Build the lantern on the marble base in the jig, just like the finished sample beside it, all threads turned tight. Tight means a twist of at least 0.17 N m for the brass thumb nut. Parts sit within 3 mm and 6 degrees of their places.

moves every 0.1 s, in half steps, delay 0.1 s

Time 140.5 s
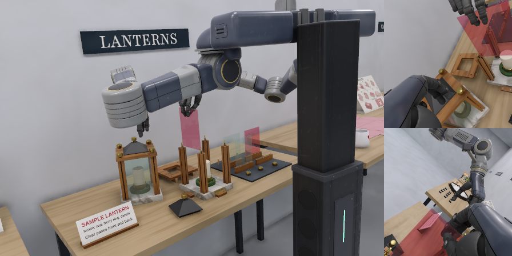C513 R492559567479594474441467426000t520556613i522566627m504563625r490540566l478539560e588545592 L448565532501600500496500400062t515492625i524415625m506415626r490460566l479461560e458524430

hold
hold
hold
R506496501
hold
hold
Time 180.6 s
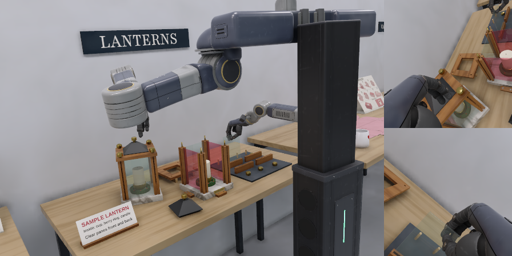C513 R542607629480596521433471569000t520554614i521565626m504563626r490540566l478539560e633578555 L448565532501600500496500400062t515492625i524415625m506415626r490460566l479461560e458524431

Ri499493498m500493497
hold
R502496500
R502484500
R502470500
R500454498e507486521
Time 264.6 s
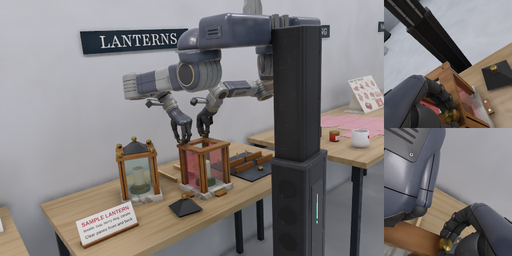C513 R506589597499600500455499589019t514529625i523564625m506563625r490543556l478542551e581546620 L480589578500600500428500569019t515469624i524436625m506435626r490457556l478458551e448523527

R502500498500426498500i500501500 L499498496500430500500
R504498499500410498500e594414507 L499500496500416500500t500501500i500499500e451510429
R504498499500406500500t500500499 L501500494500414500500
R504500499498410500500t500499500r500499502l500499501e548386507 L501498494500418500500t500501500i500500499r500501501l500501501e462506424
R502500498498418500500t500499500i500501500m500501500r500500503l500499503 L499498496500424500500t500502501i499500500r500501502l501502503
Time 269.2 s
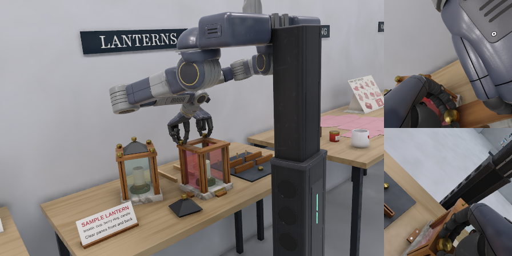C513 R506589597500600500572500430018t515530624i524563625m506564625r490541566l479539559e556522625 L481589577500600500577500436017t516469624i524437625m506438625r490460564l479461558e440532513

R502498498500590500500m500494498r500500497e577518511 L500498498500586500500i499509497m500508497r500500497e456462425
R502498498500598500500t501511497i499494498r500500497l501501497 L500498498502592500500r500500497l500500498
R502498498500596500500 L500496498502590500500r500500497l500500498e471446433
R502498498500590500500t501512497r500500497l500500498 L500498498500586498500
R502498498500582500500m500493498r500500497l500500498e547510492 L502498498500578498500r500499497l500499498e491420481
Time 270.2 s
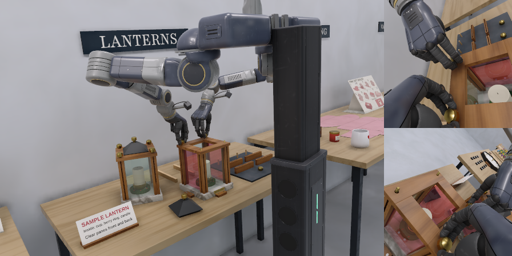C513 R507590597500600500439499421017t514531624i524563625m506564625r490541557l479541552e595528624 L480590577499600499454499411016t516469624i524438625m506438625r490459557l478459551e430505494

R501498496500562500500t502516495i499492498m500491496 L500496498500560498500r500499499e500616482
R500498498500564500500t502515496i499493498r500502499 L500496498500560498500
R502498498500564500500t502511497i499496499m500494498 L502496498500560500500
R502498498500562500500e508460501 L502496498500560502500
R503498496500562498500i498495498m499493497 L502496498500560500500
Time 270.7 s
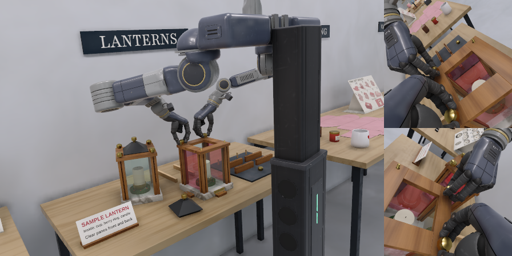C513 R507590597500600500405500468017t514531624i525562625m506564625r490543556l478542551e605522622 L480590577500600500415500448016t516469624i524438625m506438625r490458556l478458551e431526493

R503498494500564498500 L500496498500560500500
R503500496500568500500 L501496496502562502500
R503498496500572500500t503513496i499493498m500492497 L503496496502566502500e524494562
R501498496500584500500t503515496m500491497 L503498496500578502500
R500498498500596500500i499492498 L500498498500588500500e545484587
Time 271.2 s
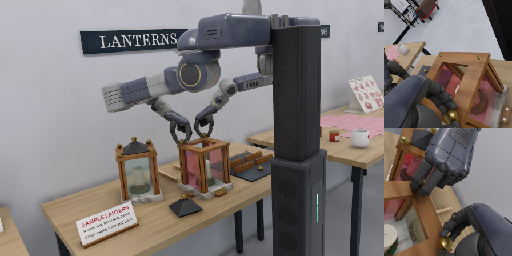C513 R507590597500600500405500531016t514532624i524563625m505564625r490543556l478542551e606531619 L480590577500600500400500506016t516469624i524438625m506438625r490458556l478458551e436529507

R500498498500602500500t503515495 L501496496500592500500e551474588
R500498498500598498500 L501496496500588502500
R501498496500578498500 L501496496500570502500e544482559
R501498496502554498500 L501496496500548500500
R501498496502528498500 L501496496502526500500
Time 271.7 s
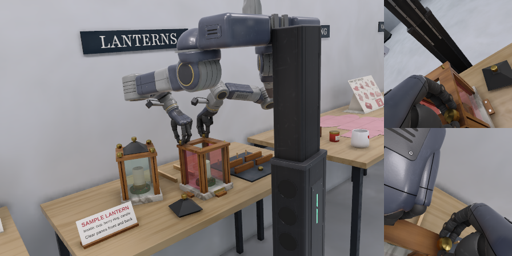C513 R506590597499600499458500591016t514531624i524562625m505562625r490543556l478542551e584556614 L481590578501600500432501573016t516469624i524438625m506438625r490458556l478458551e448524527

R503498496500510498500
Rt502514496i498494498m500494498 L501496496500500502500
Rt502511497i498495498m501495498
Rt501508498i499497499m500496499 Lt499488497i498507498m500505498r500499500
R501498496500498498500t500502500i500499500m500499500 Lt500497499i499502499m500502499r500499500
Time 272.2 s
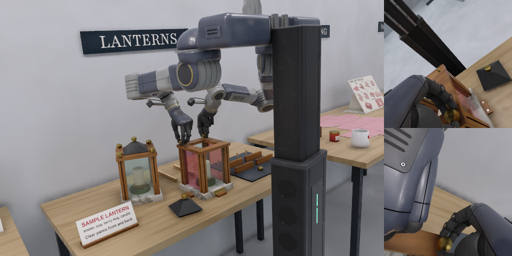C513 R506590597499600500466500594017t514531624i524563625m506563625r490543556l478542551e580559613 L481590578500600500437500578016t516469624i524438625m506438625r490458556l478458551e450524529

R501498496500496498500t500499500i501500500m499500500 L501496496500496500500t500501500i500499500m500499500r500501500
R501498496500490500500t500498500i500502500m500502500 L500496498500488500500t500502500i501498500m500498500r500501500
R503498496500476500500t500497500i500503500m500503500 L500498498502476500500t500503500i500497500m500497500
R500498498500446500500t500497500i500503500m500503500e562460521 L501498496502450500500i500497500m500497500e468504465
R500498498500420500500 L499500496500424500500
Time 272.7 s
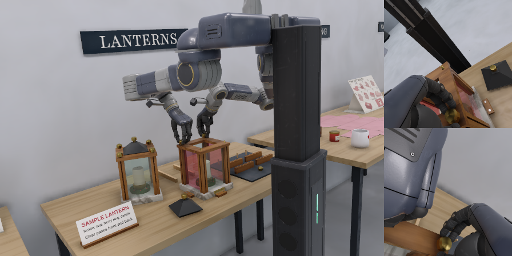C513 R506589597500600500452500588023t514528624i525566625m505566626r490543556l478542551e582557614 L481589578500600500426500567023t516472624i525434625m506435625r490458556l478458551e449524527

R502498498500408500500r500499502l500499502e602418518 L499500496500410500500m500498500r500501502l500501502e450514426
R503498496500404500500i499501500m501501500r500498506l501498505 L501498496500406500500i499500500r500501504l500501503
R503500496500406500500t501499500r500499504l500499504e564390517 L501498496500408498500t499501500i499500500l501503504e457508415
R502500498498410502500r500497504 L499498496502414498500r500501506l501501505
R500498500498422502500r500498504l500500502 L499498496500426500500
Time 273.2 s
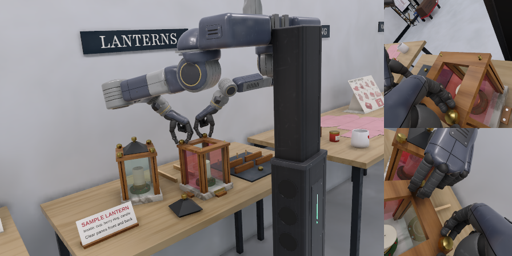C513 R507590597501600500402501520027t515526624i524567625m506568626r490542561l478540555e605534619 L480589578500600500401500489026t516474624i524433625m506433625r490459560l479461555e436527508

R498496502500436502500 L501500496500436498500r500500504l500500503e481490449
R498496502500442502500e480446513 L500500498500442500500
R500498502500440502500r500501502l500500502e489502505 L501498496500442500500l500500502
R500498498500438502500 L503498496502440500500r500500501e489458474
R501498494500436502500 L502498498500438500500e493436491
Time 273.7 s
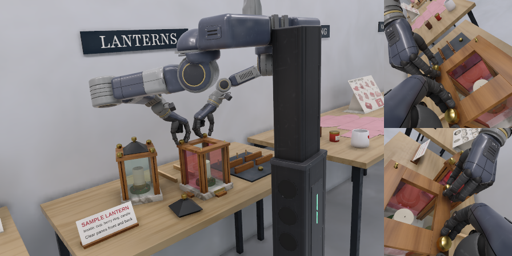C513 R507590598500600500408500460027t515526624i524568625m506568626r490540565l478540558e603515623 L480589577500600500424500435026t515474624i524433625m506433625r490460565l478461559e430523493

R501498496500436500500l501500501 L500498498500440500500
R500498498500444500500 L500500498500446500500e507418521
R500498498500452500500l501499501 L502500498500452498500
R500500498500454500500 L505498497500456498500
R500500498500454500500 L505498497500454500500
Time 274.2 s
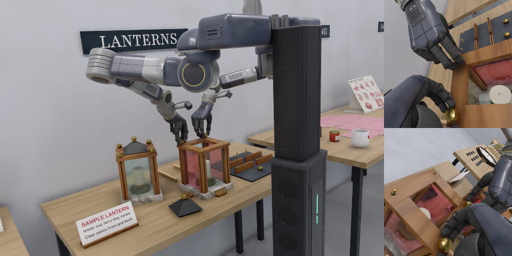C513 R507589597500600500442500419027t515526624i524568625m506568626r490540566l479539560e596524625 L480589577500600500466500406027t515474624i524433625m506433625r490460566l478461560e431503495

R500498498500442500500e440502512 L503500496500442500500
R499498496502428500500 L500498498500430500500
R498500498502418500500 L498498500502418500500e510566530
R500500498500410500500 L500498500502408500500
R500500498500404500500e399486500 L502498502500404500500e534552577
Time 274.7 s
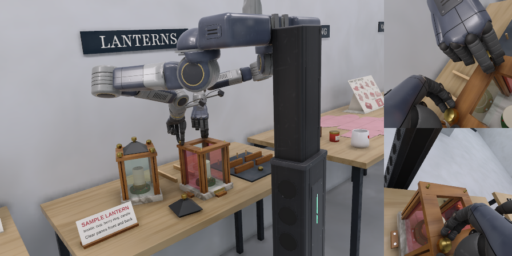C513 R506589597499600500503500400027t515526624i524568625m506568626r490540566l479539560e579525627 L480589577501600500529500404027t515474624i524433625m506433625r490460566l478461560e431515498

R500500498502400500500 L502500500500402502500
R500498498502410500500e415482490 L502498498500412502500e550540580
R501498496502432500500 L503500496498432502500
R500498498502456500500 L503500496498456500500
R500498498500480500500 L503500496500480500500
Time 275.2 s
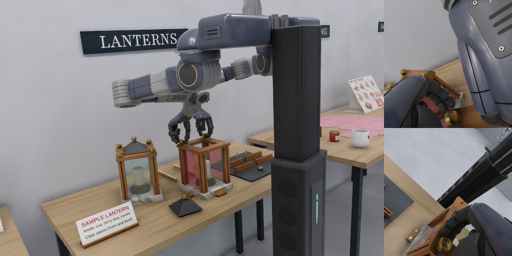C513 R506589597499600500573500432027t515526624i524568625m506568626r490540566l479539560e557521626 L481589577500600500587500451027t515474624i524433625m506433625r490460566l478461560e441528517

hold
hold
R503500496t500504500i500496500m500496500 Lt500497500i500503500m500504500
R503500496500502500500t500505500i500495500m500494500 L500498498500502500500t500495500i500505500m500505500
R500500498500504500500t500505500i500495500m500494500 Lt500495500m500505500
R500498498500504500500t500500499i500494500m500494500 L500500498500504500500t500501500i500505500m500505500
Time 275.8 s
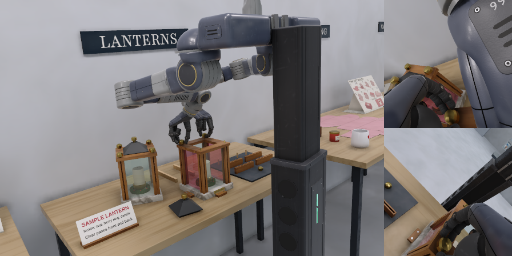C513 R506589597499600500576500435021t515528625i524564626m506565626r490540566l479539560e555521626 L481589577500600500589500455021t515472624i524435625m506436625r490460566l478461560e443529519

R500498498500506500500t500503499i500498499m500498499 L500500498500506500500t500497499i500502500m500502499
R500500498502516500500t501510497i499495498m500495497r500500498l500500498 L501500496500514500500t501489497i499504499m500504498r500500498l501500498e493486493
R500500498502548500500t502517495i498493497m500493496r500500497l500500497e535506507 L501500496500546500500t501483495i499506498m500506497r500500497
R502498498500582500500t502517495i498491497m500492496r500500497l501500497e563512511 L500498498500576500500t501483495i499508497m500507497r500500497l501500497
R502498498498596500500r500500497l501501497 L500498498500590500500t501483495i499509497m500508497r500500497
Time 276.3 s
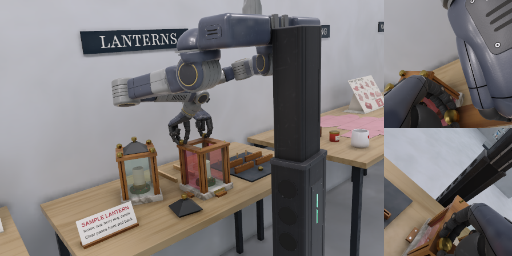C513 R506590597500600500563501422017t515530624i524563625m506562625r490540564l479539558e559522626 L481590577500600500580500440017t516470624i524437626m506438625r490460564l479461558e440526515

R502498498500598500500r500500497e592514505 L500498498500592500500r500500497l500500498e457458417
R502496498500600500500r500500497l500500498 L501498496500594500500m500507497r500500497l500500498
R502496498500596500500t503514496i499493498m499493497r500500497l500500498e596504493 L501498496500590500500r500500497l500500498e479436445
R503496496500578502500t503516496i499492498m499492497l500500498 L501498496502574498500r500500497l501499498
R503496496500560502500r500501497l500501498e558496490 L501498496502558498500
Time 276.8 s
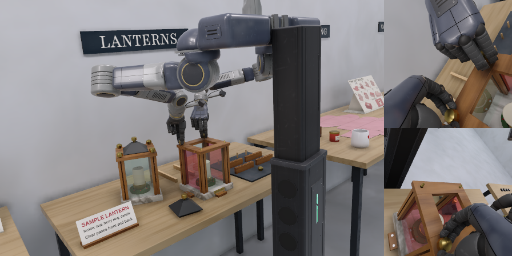C513 R506590597500600500475500403017t514531624i524562625m506562625r490540560l479540554e584526627 L480590577499600499506499400016t516469624i524437625m506438625r490460560l479461555e431513497

R503498496500552500500l500501498 L501498496500550498500r500499498l500499498
R503498496500550500500t503511497i499494498m500494498 L501498496500546498500
R503496496500548500500t503510497r499501499l500501499e535488493 L500498498500542500500e503484506
R501498496500544500500 L500498498500540500500r499499499l500499499e492544487
R501498496500544500500t503511497m500493497r500502499 L500498498500542500500e482586467
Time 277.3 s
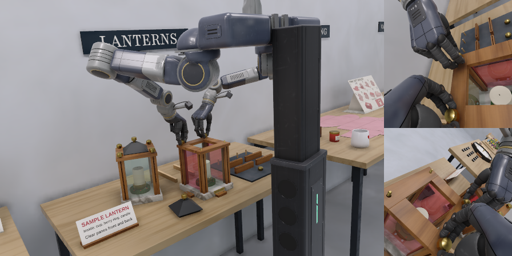C513 R506590597500600500430500429017t514531624i524563625m506563626r490541557l478541551e598524624 L480590577500600500459500409016t516469624i524437625m506438625r491459557l479459552e432500497

R501498496500544500500t504513496i498492497m500492496e516464498 L500496498502542500500t499489497i498507498m500505498r499499499l500499499e490598472
R501498496502544500500t503512497i498493498m500494497e506448503 L500496498502544500500r500498499e498592482
R503498496502546500500t503511497i499494499 L500498498500546500500
R503498496500548500500t503512497e487438504 L500498498500546500500
R503498496498548500500i499493498r499500500 L500496498500546500500m500506498
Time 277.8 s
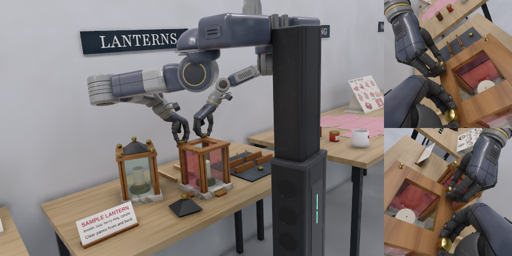C513 R506590597500600501407500464017t515530624i524563625m507562625r490543556l478542551e602513624 L480590577500600500427500432017t516469624i524437626m506438625r490457556l478458551e430522492

R503498494498552500500t503514496i498492497m499492497 L500498498500548500500
R503498492500558500500t503516495i498491497 L500498498502554500500
R501498494500564500500 L500496498502558500500t500488496i499509497e516508547
R501498496500572498500m500491496 L500498498500566502500t500489497i499508498
R501498496500588498500t505515495 L500498498500580502500e532494577
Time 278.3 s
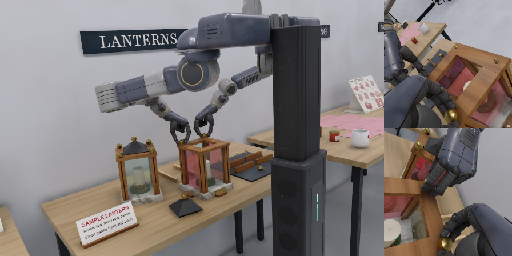C513 R507590597499600499401500515016t514531624i523563625m506562625r490543556l478541551e604520622 L480590577501600500403501475017t516469624i524437626m506438626r490457556l478458551e433527501

R499498496500598500500 L498498498500588500500
R499498496500602500500e396598492 L498498498500592500500t499489497e549482587
R499496496500592498500 L500498498502584500500t499488496i499509497e548476577
R499496496503572496500 L498498498502566500500t500486496m499507497
R501498494502546498500 L499496496500542502500t500484495i498510496m499508496
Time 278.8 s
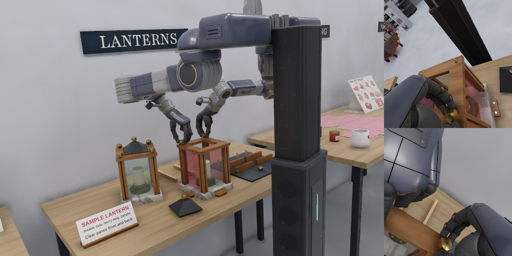C513 R506590597499600499447500585017t515530624i523563625m506562625r490543556l478541551e585547619 L480590578501600500414501551017t516469624i524437626m506438626r490457556l478458551e444524522

R501498494500522498500 L499496496500518502500t500485495
R501496496 Li498510497
hold
hold
Rt501509498i499495499m500496499 Lt500492497i499506498m500504498
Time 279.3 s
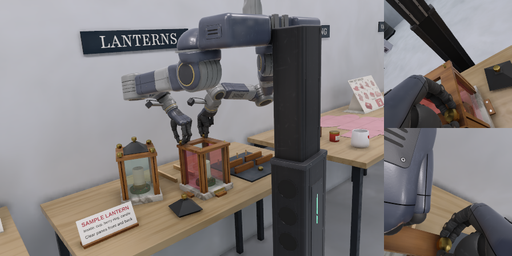C513 R506590597499600500466500594017t515531624i523563625m506562625r490543556l478541551e578552617 L480590578501600500426501567016t516469624i524436625m505438625r490457556l478458551e447524526

R501496496500496500500t500501500i500499500m500499500 L501498496502498500500t500499500i500501500m500501500
R501498496500488500500t500499500i500501500m500501500 L501498496502490500500t500501500i500499500m500499500
R501498496500478500500t500498500i500502500m500502500 L499496496500478500500t500502500i500497500m500498500e489498490
R501498496500452500500t500497499i500503499m500504499e552460515 L499498496500454500500t500503500i500496500m500497500
R501498496502424498500 L499500496500430500500
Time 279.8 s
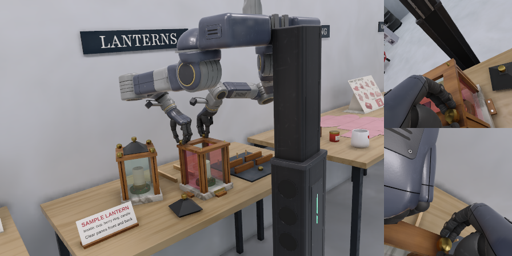C513 R506589597499600499453500588022t515528624i523565626m506564626r490543556l478541551e581551618 L480589578500600500418500557022t515471624i524434626m506435626r490457556l478458551e446523524

R502498498502408500500t500498500i500502500e601416514 L501500496500414500500i500499500m500499499e456512425
R502500498500402500500m500502500r500499502l500499502 L501498496500410500500
R505500497498404500500r500498506l501498505e563384509 L501498494500412500500t500501500m500499500r500502502l500501502e461500418
R502500498498408500500r500500505l500499504 L501498496500416498500r500501504l501502503
R500498500500424502500r500499503 L501498496500430498500t500501500m501499500r500503505l501502506e478490440
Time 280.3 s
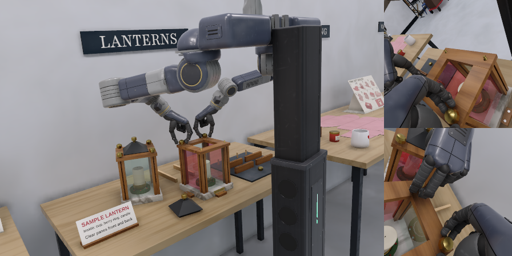C513 R507590596501600500402501520027t515526624i523568626m506568625r490541560l478540554e602527622 L480589577499600500402499479026t515473624i524432626m506433625r490458557l478459552e434525505

R498496502499444504500r500500502l500500502 L501498496502446500500r500501506l500501503
R500496502500452502500r500500502 L500498498502454500500
R500498502500454500500r500500502e483476504 L502500498500456500500r500499503l500500502e491476477
R500498500500452500500r500500502l501500502 L503500496500456500500r500500502
R501498496500448502500r500500502 L502498498500452500500r500500502e495440495
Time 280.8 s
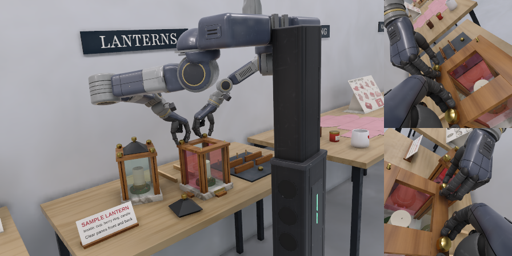C513 R506590597500600500405501468027t515526624i523567626m506568625r490541563l478540557e598503624 L480589577500600500424500435027t515474624i524432626m506432625r490459564l478460557e430520493

R501498496500444502500 L502498498500448500500l500500502
R500498498500442500500r500499501l500500501 L500500498500448500500
R500498498500446500500l500499501e469534508 L503500496500450500500l501500501
R500500498500450500500r500499501 L503498496500454498500e508470515
R500500498500454500500 L503498496500456498500
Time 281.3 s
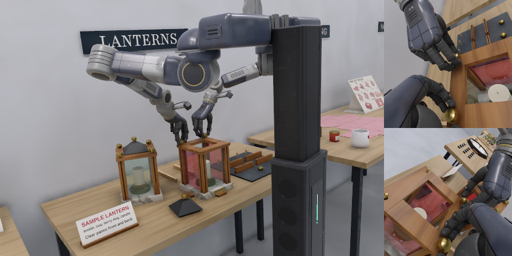C513 R507589597500600500433500426027t515526624i523567626m506568625r490540566l478539559e597517625 L480589577499600500462499408027t515474624i524432626m506432625r490459566l479460559e431501496

R499500496500454500500 L500500498500456500500l500501500
R498498498502438500500e444512510 L500498498500442500500
R500500498502418500500 L500498498500424500500
R500500498502408500500e402500509 L500498500502412500500
R500500498500404500500 L502498502502408500500e526560564
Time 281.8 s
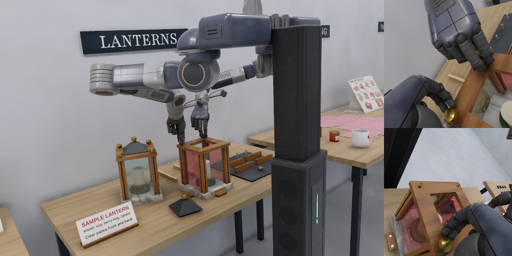C513 R506590597499600500488500401027t515526624i523567626m506568625r490540566l478539560e583522628 L481589577501600500518499402027t515474624i524432626m506432625r490459566l479461559e430513496

R500498498500402500500 L502498500500406502500
R500498498502400500500e402488491 L502500498498406502500e547542585
R500498498502414500500 L503500496498418502500
R501498496502436498500 L503500496498438502500
R501500496502460498500e463494491 L503500496500464500500
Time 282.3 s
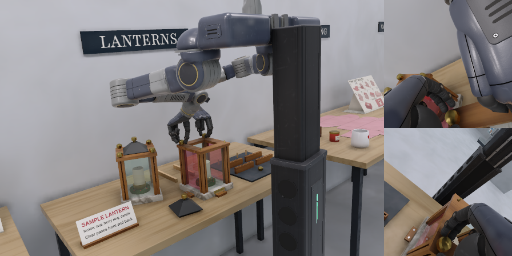C513 R506589597499600499568500427027t515526624i523567626m506568625r490540566l478539560e558519626 L480589577500600500584500446027t515474624i524432626m506432625r490459566l479461559e440527515

R500498498500484500500 L503500496500486500500
hold
hold
Ri500499500 Li500502499
Rt500504500i500495500m500496500 Lt500496500i500506499m500505500
R501500496500502500500i500495500 L500498498500502500500i500505500
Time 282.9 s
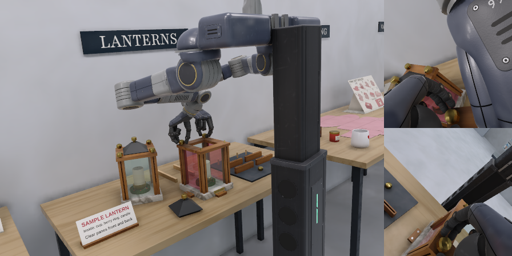C513 R506589598500600500577500436027t515526624i523567626m506568625r490540566l478539560e554518625 L481589577500600500590500456026t515474624i524433625m506433625r490459566l479461559e443530519

R503500496500504500500t500504500i500494500m500496500 Lt500496500i500504500m500505500
Rt500504500i500500499m500495500 L500500498500504500500t499500500i499500500m500501500
R500498498502506500500t500499500 L502500498500506500500t500494498i499502499m500503498r500500499
R500498498502516500500t501503499i500495499m500499499 L502498498500514500500t501487496i499505498m499505497r500500497l501500498e491488493
R500500498500548500500t501509498i499491499m500497498r500501498l501501498e531502508 L500498498500546500500t502484495i499508498m499508497
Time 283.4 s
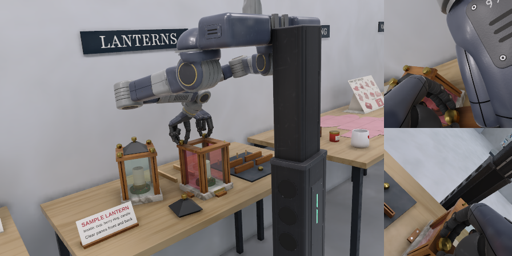C513 R506589597500600500573500432020t515528624i524565625m506563626r490540566l478539560e555519626 L481589577500600500588500452019t515470624i524436625m506436625r490460565l479461559e443529518

R502500498500582500500t501513496i499490498m500495497r500500497 L498498498500578500500t501485496r500500497l501500497e456460437
R502498500500596500500i498492498r500500497l501501497 L498498498502590500500r500500497
R502498498500598502500t503513496m500494497r500500497 L500498498502592500500r500500497l501500497e459458418
R502498498500600502500t504514496i498491497m500493497r500500497l501500498 L500498498500594500500r500500497
R502498498498596500500t504515496r500500497l500500498e594504495 L500498498500592500500t499485495r500500497l500500498e477434446
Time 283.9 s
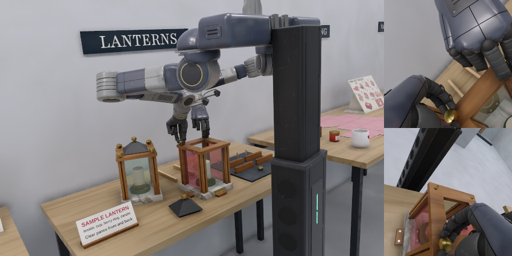C513 R506590597500600501503501400017t514530624i524562626m506563625r490540562l479540556e573520628 L481590577500600499531499405017t516469624i524437625m506438625r490460560l480461555e433520503

R502498498498578500500r500500497l500500498 L500498498502574498500
R502498498500560500500l500500498 L500498498502556498500r499499498l500499498
R502498498500550500500r500501497l500501498e545490492 L500498498500548498500
R502498498500548500500 L498498498500546500500
R502498498502546500500 L498498500502544500500r500499499l500499499
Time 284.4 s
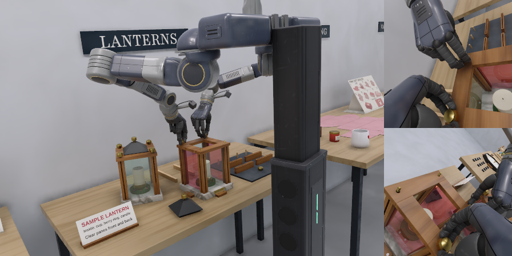C513 R506590597500600499441500419017t514531624i524562626m506563624r490541558l478541553e592520626 L481590577500600499471499404017t515469624i524437625m506437625r490459557l479460552e431503496

R503496496502544500500t504515495r500501499l500501498e527476494 L500498500502542500500e490544483
R501498496500544500500 L500498500500542500500e482590467
R500498498500544500500 L500498500500542500500r500499499l500499499e491600477
R503498496500544500500m499493497r499501499e500446498 L500496500500542500500e500590486
R503498496500542500500e488432500 L500496500500542500500
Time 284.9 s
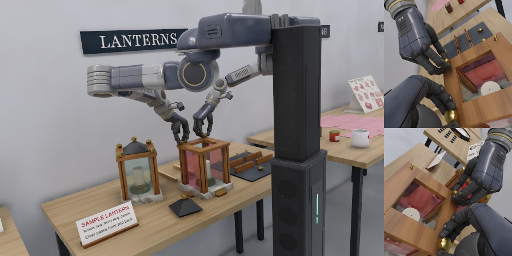C513 R506590597500600500413500451017t515530624i524562626m506563624r490542557l478542551e599513625 L480590577500600500436500423017t516469624i524437625m506438625r490458556l478459551e430514492

R502498498500540500500 L500498500500540498500
R503498496500540500500e478452499 L500496500502538500500
R503498496500540500500e494490499 L500496500502538500500
R503498494498546500500 L502498500500544500500t498486495i499508497r500499500
R503498494500554500500 L502498500500552500500
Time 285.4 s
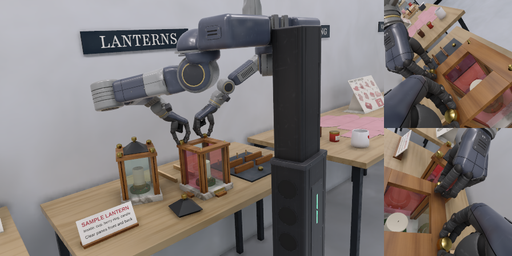C513 R507590597500600500401500487016t514531624i524562626m505563624r489543556l478542551e597500624 L480590577500600501412501452017t516469624i524437625m506437625r490458556l478458551e431525495

R501498496500560500500 L502496498500556502500
R501498496500568500500 L502496498500562502500e522500558
R501498496500584498500 L500498500500576500500
R499498496500596498500e430616496 L500498500500590500500e542490589
R498498498500602500500 L502498498498594500500e552480594
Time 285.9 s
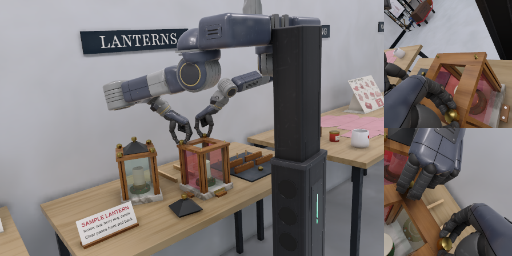C513 R507590597500600499414500551016t514531624i524562626m505563624r489543556l478542551e600528623 L480590578500600501401500513017t516469623i524437625m506438625r490457556l478458551e437528509

R500496498500594500500 L502496498498588502500e553476584
R501496496500574498500 L502496498500570502500
R501498496500550498500 L502496498500546500500
R501498496500524498500 L503496496498522500500
Lt497487496
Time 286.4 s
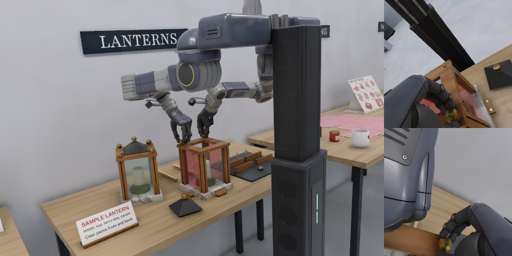C513 R506590597498600499465500594016t514531624i524562626m505563624r489543556l478542551e579549619 L480590578501600501427500568017t516469623i524436625m506437625r490457556l478458551e447524526

Rt505515496i498490497m501494498
hold
L501498496500500500500
R503498496500500498500
hold
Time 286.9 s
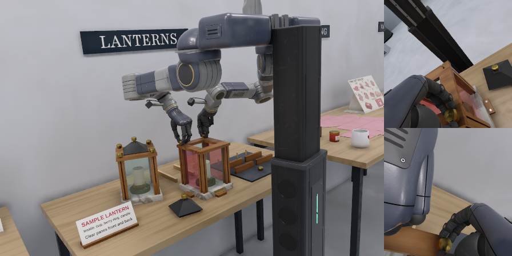C513 R506590597499600500465500594017t514530624i524561626m506563625r489543556l478542551e578549619 L480590578501600500428500569017t514468623i524437625m506437625r490457556l478458551e448524527

R501498496 Lt500487497
Rt503511497i498493498m500495499 Lt500491498i498506498m500505498
Rt501503499i500498499m500499499 Lt500498499i500502499m500501499
R501498496500496500500t500499500i500501500m500501500 L501496496500496502500t500501500i500499500m500499500
R501498496500488500500t500498500i500502500m500502500 L501496496500488502500t500502500i500498500m500498500
R501498496500476498500t500497500i500503500m500503500 L501498496498476502500t500502500i500498500m500498500
